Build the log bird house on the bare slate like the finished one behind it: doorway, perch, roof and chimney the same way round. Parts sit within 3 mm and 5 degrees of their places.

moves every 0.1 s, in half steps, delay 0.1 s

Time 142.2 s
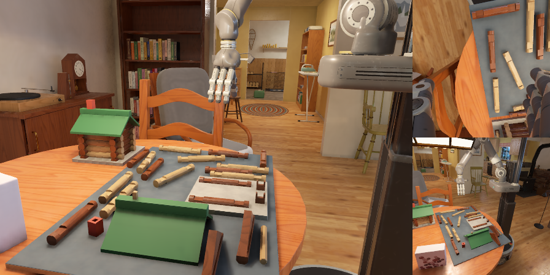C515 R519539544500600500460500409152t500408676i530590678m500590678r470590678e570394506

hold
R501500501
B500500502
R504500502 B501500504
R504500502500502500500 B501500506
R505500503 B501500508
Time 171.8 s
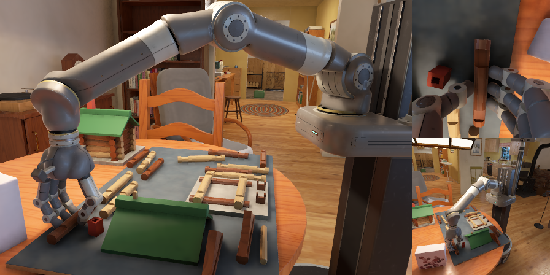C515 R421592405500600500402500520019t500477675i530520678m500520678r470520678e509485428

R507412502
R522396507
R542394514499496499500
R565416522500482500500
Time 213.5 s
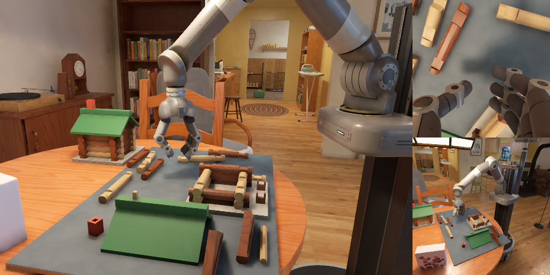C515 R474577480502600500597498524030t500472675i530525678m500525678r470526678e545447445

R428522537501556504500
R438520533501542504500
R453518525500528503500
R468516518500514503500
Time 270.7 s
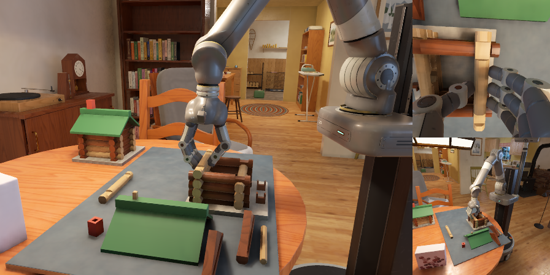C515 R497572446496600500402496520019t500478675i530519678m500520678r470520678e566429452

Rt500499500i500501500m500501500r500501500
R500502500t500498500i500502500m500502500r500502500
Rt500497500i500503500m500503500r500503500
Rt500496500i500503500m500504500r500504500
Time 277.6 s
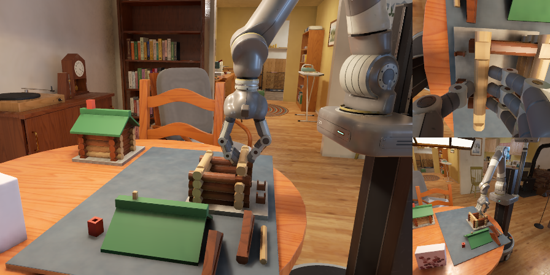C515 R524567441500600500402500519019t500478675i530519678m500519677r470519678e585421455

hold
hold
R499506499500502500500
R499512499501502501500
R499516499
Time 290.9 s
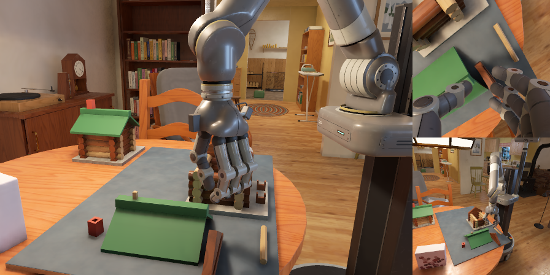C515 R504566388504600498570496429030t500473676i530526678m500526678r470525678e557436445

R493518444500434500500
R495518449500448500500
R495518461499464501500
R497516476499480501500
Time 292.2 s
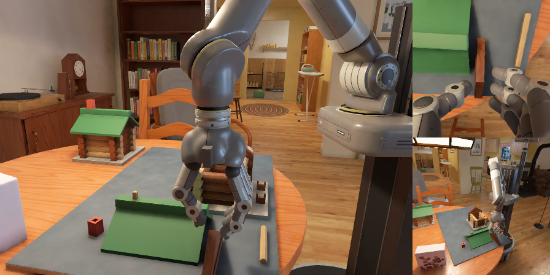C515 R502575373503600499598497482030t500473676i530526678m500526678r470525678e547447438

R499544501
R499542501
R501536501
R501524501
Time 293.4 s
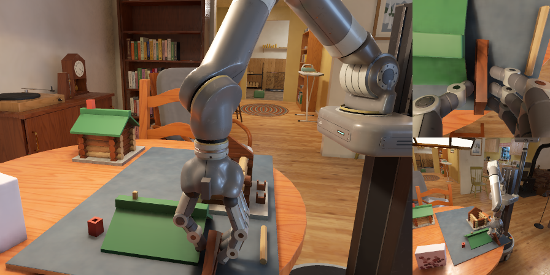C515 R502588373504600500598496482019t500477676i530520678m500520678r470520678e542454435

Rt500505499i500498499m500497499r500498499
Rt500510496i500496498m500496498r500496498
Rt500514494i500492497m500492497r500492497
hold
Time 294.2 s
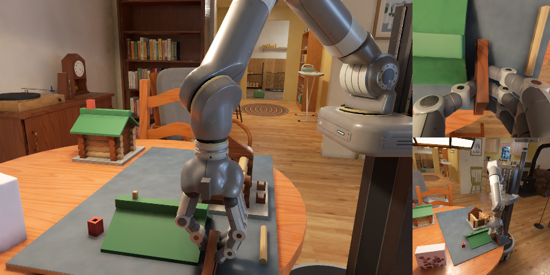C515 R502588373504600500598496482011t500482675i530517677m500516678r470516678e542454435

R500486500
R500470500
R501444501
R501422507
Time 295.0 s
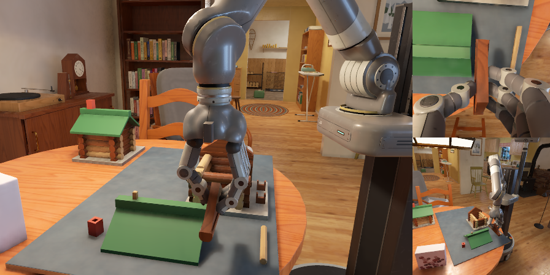C515 R503563379503600499598497478011t500482675i530516677m500516678r470516678e551442443

R507468571500560497500
R508482573500570500500
R508492570500574500500
R506496567501574499500
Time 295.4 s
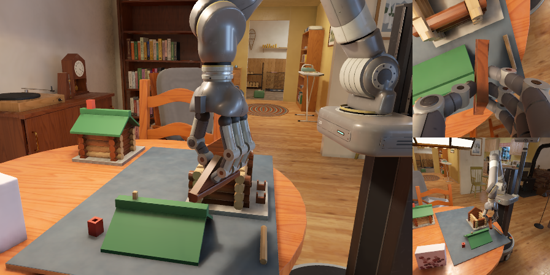C515 R505557395502600497577497436011t500482675i530516677m500516678r470516678e562432451

R504498565501574499500
R506496564501574499500
R509496567501572499500
R507498571500570500500
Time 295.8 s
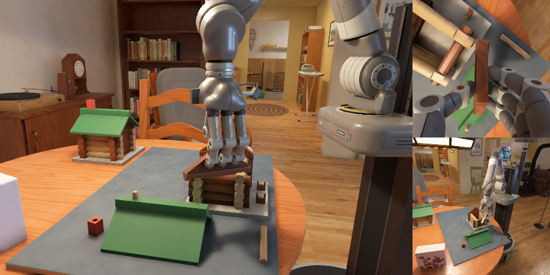C515 R506556410501600497529496404011t500482675i530516677m500516678r470516678e570427454

R507498568500562500500
R507496563503548500500
R506500549503532500500
R502506533500518500500
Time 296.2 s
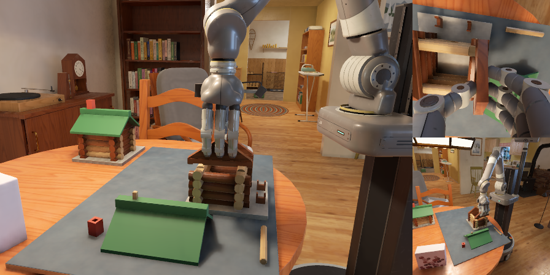C515 R507556423500600497489497401011t500482675i530516677m500516678r470516678e577424457

R500510518
R501512507
hold
hold
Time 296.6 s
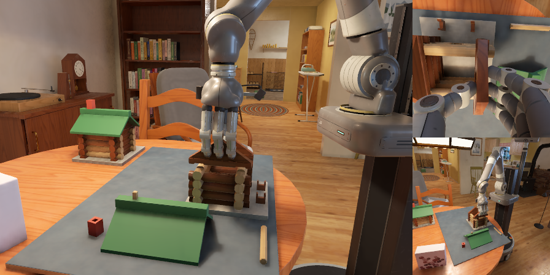C515 R508558428499600497480496402011t500482675i530516677m500516678r470516678e577424458

hold
R500506500497500500500
R500512500493500501500
R501518501
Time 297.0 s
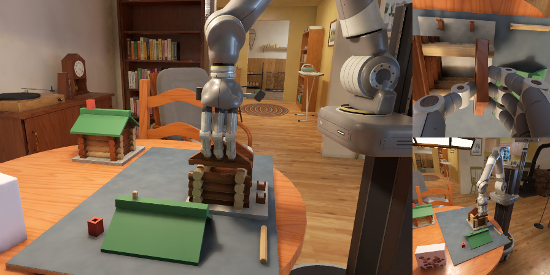C515 R508559428499600495481495402011t500482675i530516677m500516678r470516678e576424458

R501520501
R501516499
R500510500t500508497i500495499m500495498r500495498
R501504501t500503499i500498499m500498499r500498499
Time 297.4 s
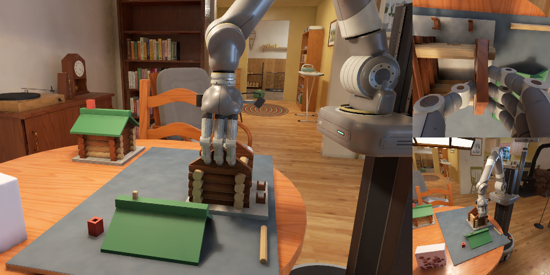C515 R508563428499600494481493402011t500482675i530516677m500516678r470516678e574425459

R500502500t500499500i500501500m500501500r500501500
R500502500t500498500i500502500m500502500r500502500
Rt500497500i500504500m500503500r500503500
Rt500496500i500505500m500504500r500504500
Rt500493500i500506500m500507500r500507500
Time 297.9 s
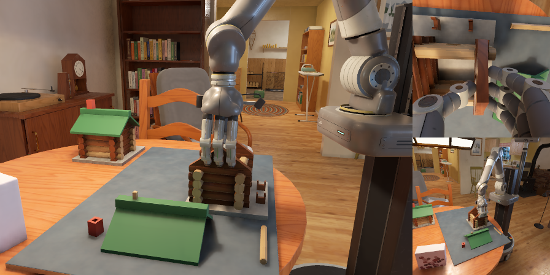C515 R508564428499600494481493402016t500479675i530519678m500519678r470519678e574425459

Ri500505500
hold
R500498500t500496500i500504500m500504500r500504500
R500488500t500488500i500512500m500511500r500511500
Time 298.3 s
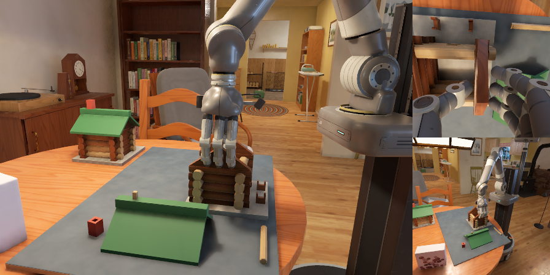C515 R508564428499600494481493402028t500473675i530525678m500525678r470525678e574425459

R500472500t500481500i500519500m500519500r500519500
R501448499t500474500i500525500m500525500r500525500
R505432493t500471500i500528500m500528500r500528500
R510436481t500472500i500529500m500529500r500529500
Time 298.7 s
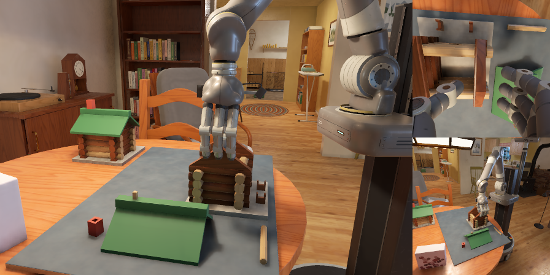C515 R508555428499600493481493402068t500454676i530545678m500545678r470545678e578423459

R518454466500498500500t500475500i500524500m500524500r500524500
R530486447501496499500i500516500m500516500r500516500
R540516430501494499500t500489500
R543538416501490499500
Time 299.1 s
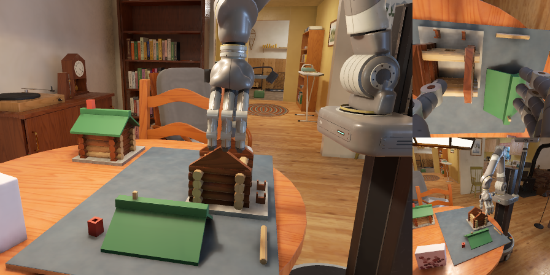C515 R513548418499600494483494402122t500428676i530573678m500572679r470572679e586421458

R547550411504488499500
R549558411504488499500
R549562414503488500500
R541572426501492501500
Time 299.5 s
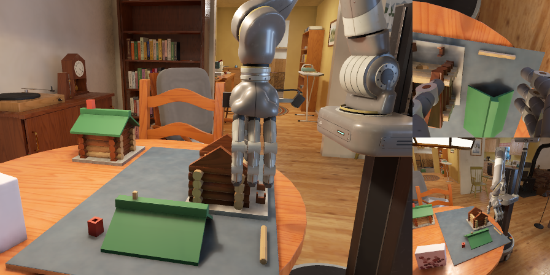C515 R524560399500600497491497400127t500424676i530574678m500574679r470574679e579423451

R532580440500494500500
R522584459
R513580475
R506564489
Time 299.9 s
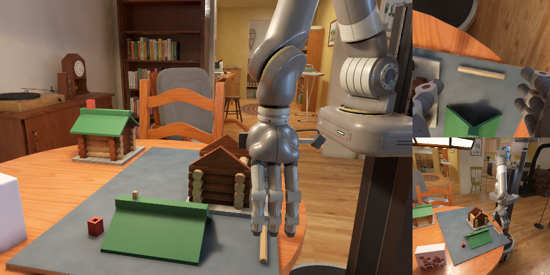C515 R531578387501600499495499400127t500424676i530574678m500574679r470574679e568431439

R503548497
R501530501
R500516500
R500506500
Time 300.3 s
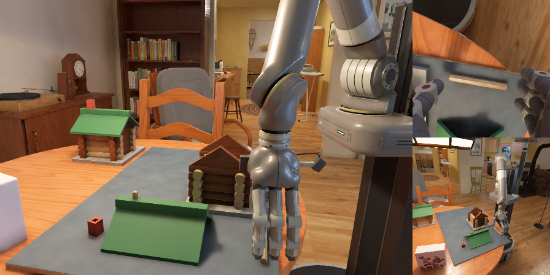C515 R531587386500600498495498400127t500424676i530574678m500574679r470574679e563436433

hold
hold
hold
R505506503501496501500
R511514506501490501500
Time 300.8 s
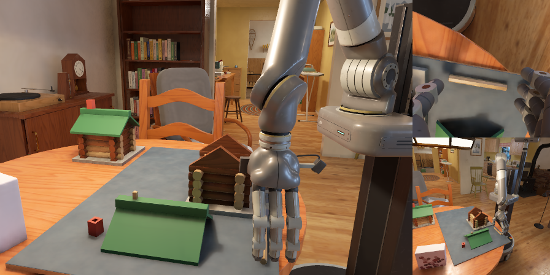C515 R531588386500600498495498400127t500424676i530574678m500574679r470574679e562437433

R511524506500490500500
R507528505
R503524503500498500500
R501514501
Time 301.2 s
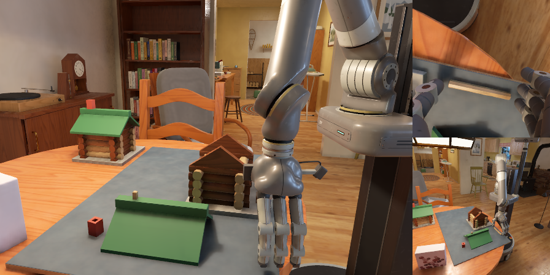C515 R533593387500600498501498400127t500424676i530574678m500574679r470574679e561439431

R501506501
hold
hold
Rt500505500i500497500m500498500r500497500
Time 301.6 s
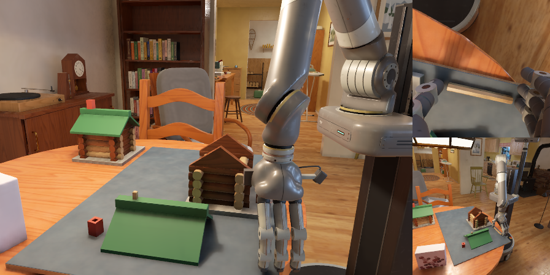C515 R533594387500600499501499400127t500424676i530574678m500574679r470574679e560440430

Rt500513500i500489500m500490500r500489500
R500502500
Ri500489499m500490499r500489499
Rt500501501i500496500m500497500r500501500
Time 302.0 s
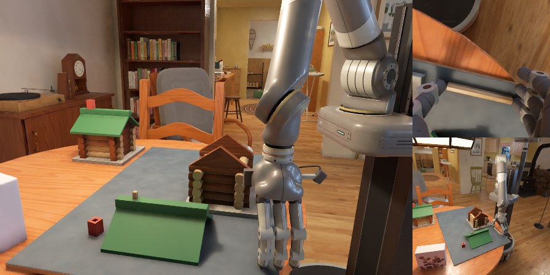C515 R533594387500600499501499400115t500429676i530566678m500567679r470566678e560440430

Rt500496500i500496500m500496500
Rt500499500i500499500m500499500r500498500
Rt500502500i500498500m500499500r500495500
Rt500505500i500497500m500498500r500494500
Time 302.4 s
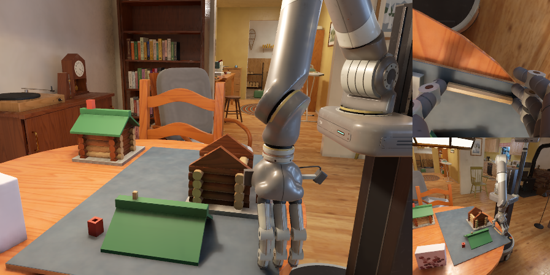C515 R533594387500600499501499400112t500428676i530561678m500563678r470567678e560440430

Ri500497500m500496500r500495500
Rt500505500i500497500
Rt500506501m500496500r500495500
Ri500498500
R500498500
R500488500
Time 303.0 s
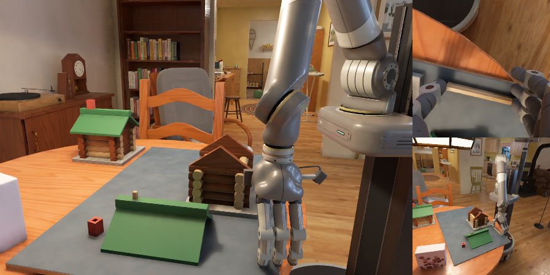C515 R533595387500600498501498400109t500429676i530557678m500561678r470565678e560440430

R500472500
R500450500
R501436501
R501430507e543464531
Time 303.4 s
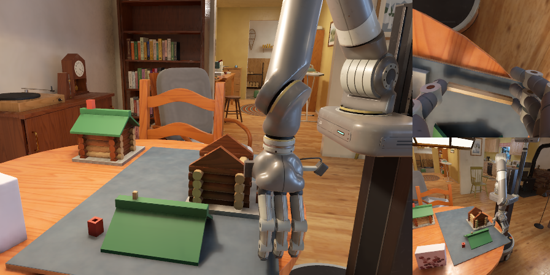C515 R533590387500600498501498400106t500430676i530556678m500559678r470566677e563436433

R502434517
R506448537
R510466560
R512482577
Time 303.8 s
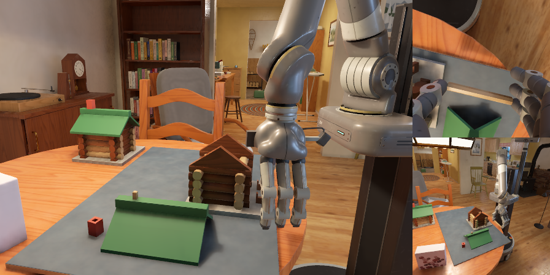C515 R534575390499600498501498400106t500430676i530556678m500559678r470566677e573428442

R516494585
R516500587
R516502587
R513500584
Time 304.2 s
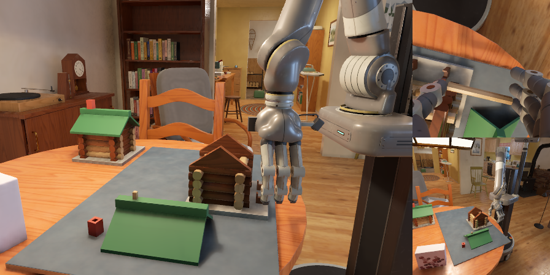C515 R537572407500600498501498400106t500430676i530556678m500559678r470566677e581423451

R512500580
R511502576
R508504570
R505514557
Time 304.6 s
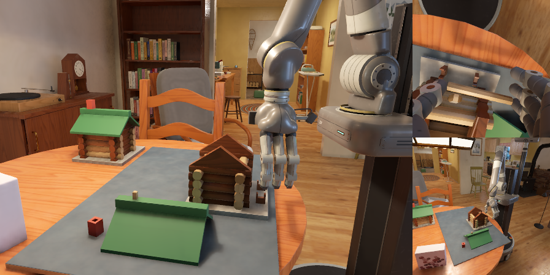C515 R540572428500600498501498400106t500430676i530556678m500559678r470566677e587420458

R503528543
R501536526
R499536511
R501528504
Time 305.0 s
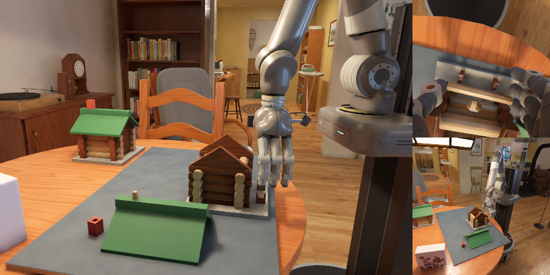C515 R541578438500600498501498400106t500430676i530556678m500559678r470566677e583421460

R501516501500500500500
R500506500t500504500r500493501
R500502500
hold
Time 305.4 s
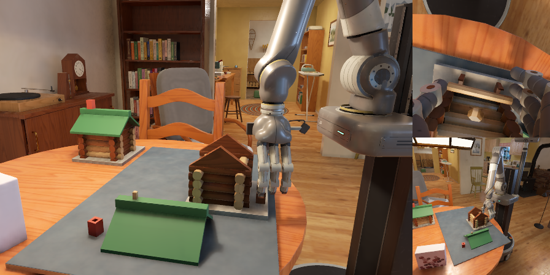C515 R541582438500600498501498400106t500430676i530556678m500559678r470566677e578423459

hold
R499504501500498500500
R499512501501496499500
R499516501
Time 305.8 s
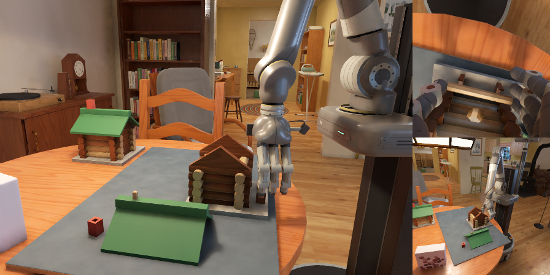C515 R541583438500600498503498400106t500430676i530556678m500559678r470566678e577423459

R500516500
R500514500
R500510500t500503500r500495500
Rt500501500r500498500
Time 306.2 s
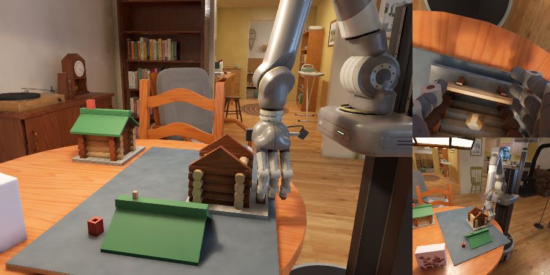C515 R541586438501600499503499400106t500430676i530556678m500559678r470566678e573425458

R500502500t500499500i500501500m500501500r500501500
Rt500498500i500503500m500503500r500502500
R500500500t500496500i500504500m500504500r500503500
Rt500495500i500505500m500505500r500504500
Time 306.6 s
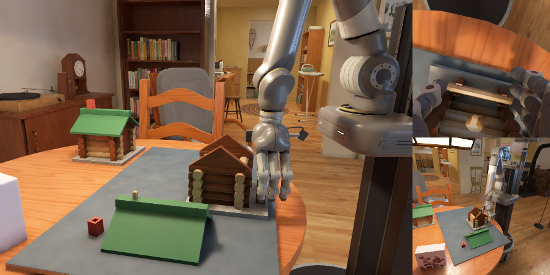C515 R541587438501600499503499400109t500429675i530558678m500561678r470568678e572426457

Rt500492500i500516500m500513500r500510500
Rt500496500r500506500
Rr500503500
Rt500501500r500499500
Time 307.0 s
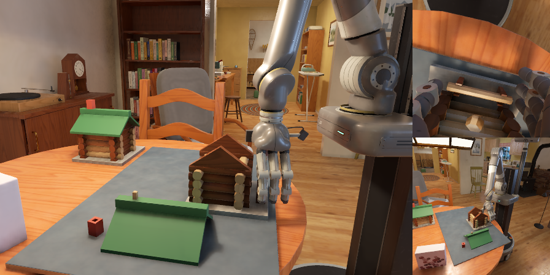C515 R541587438501600499503499400125t500423676i530570678m500571678r470575678e572426457

hold
R500498500
R500488500
R500472500t500506500i500496500m500496500r500495500
R500446500t500513500i500488500m500488500r500487500
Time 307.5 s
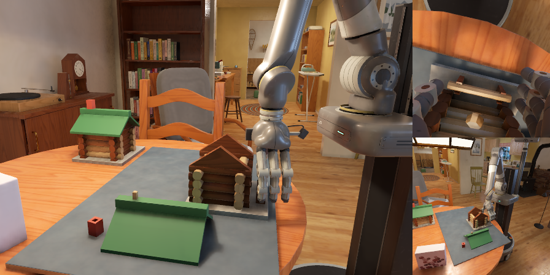C515 R541585438501600499503499400127t500424676i530574678m500574678r470575678e574425458

R496422498i500488500r500487500
R488404492i500488500m500488500r500487500
R474394483500500500500t500505500i500488500m500488500r500487500
R455398470t500504500i500488500m500488500r500487500
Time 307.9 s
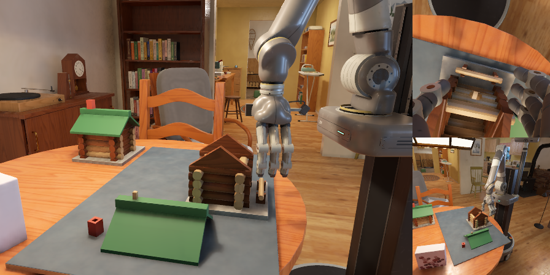C515 R539566437500600499503499400102t500435676i530561678m500561678r470560678e591419461

R436410461501504499500t500506500i500488500m500488500r500487500
R419432451500506497500t500508500i500488500m500488500r500487500
R410452443499510499500t500510500i500488500m500488500r500488500
R402468437497512500500t500510500i500488500m500488500r500488500
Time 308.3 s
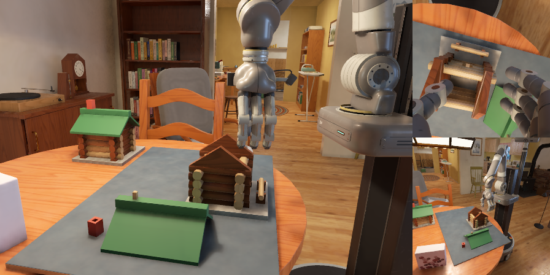C515 R524548428500600499500499400082t500441676i530547678m500547678r470545678e597418460

R399480437499514501500t500510500i500488500m500488500r500488500
R399488437499514501500t500512500i500488500m500488500r500489500
R399490437499514501500t500512500i500488500m500488500r500489500
R399498437499512501500t500512500i500495500m500495500r500496500
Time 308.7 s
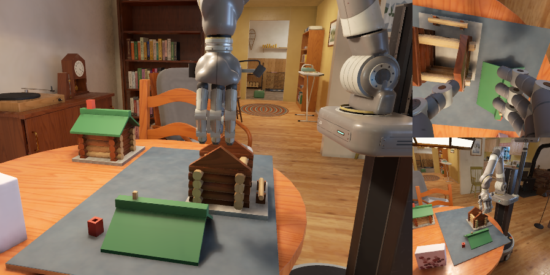C515 R504544415500600498490498400061t500451676i530534678m500534678r470533678e578423458

R402512437497510503500t500512500i500495500m500495500r500496500
R410536443497508503500t500512500i500497500m500497500
R424560453499506501500t500512500
R445582465t500502499i500497499m500497499r500498500
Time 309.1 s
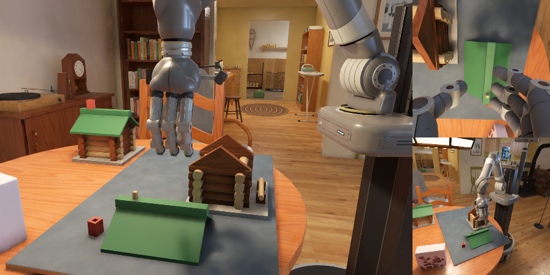C515 R481549401500600497481497402038t500466676i530527678m500527678r470526678e558435451

R465592478t500502500i500499500m500499500r500499500
R484578490t500501500i500499500m500499500
R495558497t500504500i500499500m500499500
R500538500t500499500i500501500m500501500r500501500
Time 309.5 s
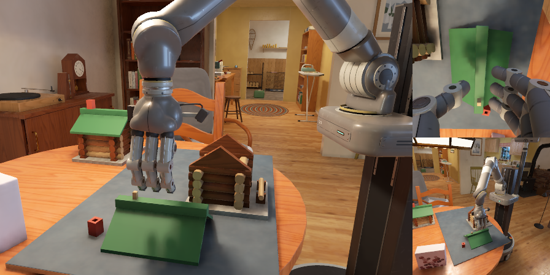C515 R474565396501600497481497402033t500469676i530525678m500525678r470525678e545447445

R499520501t500502500i500499500m500499500r500498500
Ri500501500m500501500r500500501
R501502501t500503500i500499500m500499500r500499500
Rt500503500
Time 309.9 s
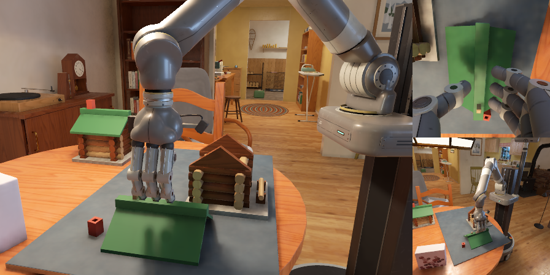C515 R474571396500600497481497402031t500471676i530525678m500525678r470525678e543449445

Rt500501500i500501500m500501500r500501500
Ri500501500m500501500r500501500
R501510501
R501524501
R501534501
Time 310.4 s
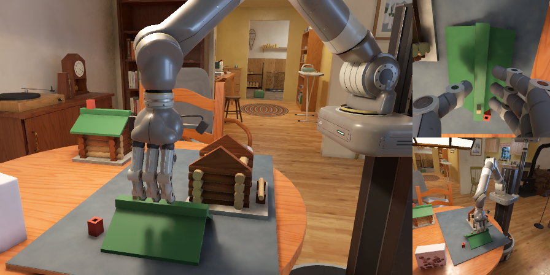C515 R474571396499600497481497402030t500473675i530525678m500525678r470525678e543449445

R500534500
R501526499
R500516500
hold
